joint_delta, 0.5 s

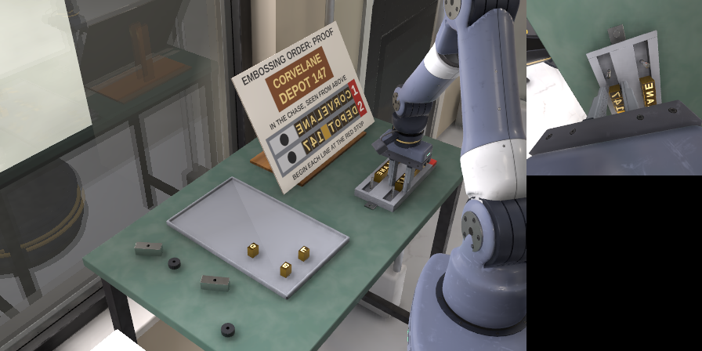R joints 62 41 101 0 38 49, 245 -355 34, 0 0 -100, 93 -36 0, 27. Torso joints 551. Base. Camera 212 780 874, 25 -76 -60, -95 -30 -2

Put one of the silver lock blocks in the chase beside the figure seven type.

R471457513500530479506 B500500500
